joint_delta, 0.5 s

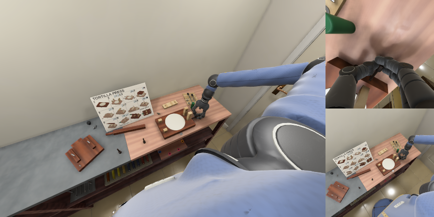R joints 92 86 -122 110 -58 -4 -93, 490 -616 911, 1 12 -99, -91 -41 -6, 0, tips 0 -13 175, 15 -3 172, -15 16 179. Torso joints 888. Base. Head -30 49. Camera 122 -50 1701, 57 -32 -75, -50 -87 0

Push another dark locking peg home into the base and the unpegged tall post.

R496493502511502494516500t500521490i500492496m500467483 B500500500
